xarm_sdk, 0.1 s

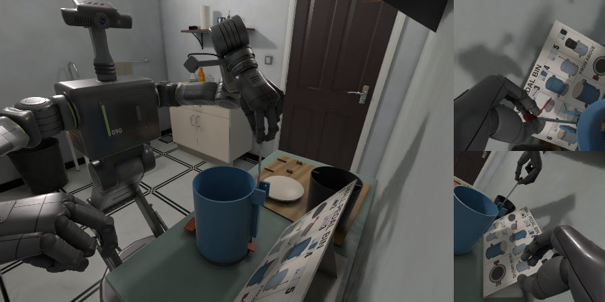R 565 -313 1137, 17 39 -91, 37 83 42, 20, tips 15 30 125, 24 64 125, 6 64 125, -10 40 66, -21 39 60. L 603 42 1203, 9 22 -97, -90 43 2, 4, tips 15 -36 124, 24 -53 126, 6 -58 125, -10 -42 57, -21 -41 52. Base. Camera 825 -353 1383, -56 70 -44, 78 63 1
right.set_servo_cartesian([565.3, -313.1, 1136.8, 155.1, -0.2, 155.9])
right.set_gripper_position(173)
right.move_thumb(14.9, 29.6, 124.6)
right.move_index(24.0, 63.9, 125.2)
right.move_middle(5.8, 64.4, 125.3)
right.move_ring(-9.7, 40.1, 65.8)
right.move_little(-21.4, 39.2, 59.8)
left.set_servo_cartesian([602.9, 42.0, 1202.5, 179.1, 13.7, -115.9])
left.set_gripper_position(38)
left.move_thumb(15.3, -36.1, 124.3)
left.move_index(24.1, -53.2, 125.6)
left.move_middle(5.9, -57.7, 124.7)
left.move_ring(-10.1, -42.1, 57.5)
left.move_little(-21.4, -41.3, 52.3)
base.move(0.0, 0.0, 0.0)

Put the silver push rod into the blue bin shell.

right.set_servo_cartesian([565.3, -313.2, 1136.8, 155.1, -0.1, 155.9])
right.set_gripper_position(174)
right.move_thumb(15.1, 29.3, 124.6)
right.move_middle(5.3, 64.1, 125.0)
right.move_ring(-9.8, 40.1, 65.8)
right.move_little(-21.1, 39.2, 59.9)
left.set_servo_cartesian([602.8, 42.1, 1196.4, 179.1, 13.7, -115.9])
left.set_gripper_position(0)
left.move_thumb(14.6, -42.1, 122.4)
left.move_index(23.4, -51.6, 124.7)
left.move_middle(5.8, -52.8, 122.9)
left.move_ring(-10.6, -41.7, 58.0)
left.move_little(-20.8, -41.2, 52.1)
base.move(0.0, -0.1, 0.0)
